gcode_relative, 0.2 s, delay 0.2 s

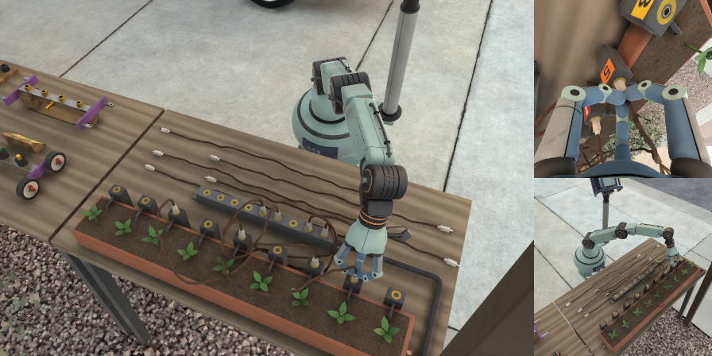R 654 308 975, 38 0 -92, 92 2 38, 2, tips 0 -5 129, 10 5 134, -10 4 134. Base. Camera 1166 354 1908, -57 -30 -77, -42 90 -3

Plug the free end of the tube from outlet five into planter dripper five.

G91 G1 X-2.1 Y0.1 Z3.6 A0.0 B0.0 C0.0 S23.4
M100 (thumb) 0.0 -3.9 0.6
M100 (index) 5.8 4.1 0.9
M100 (middle) -5.8 3.8 0.9
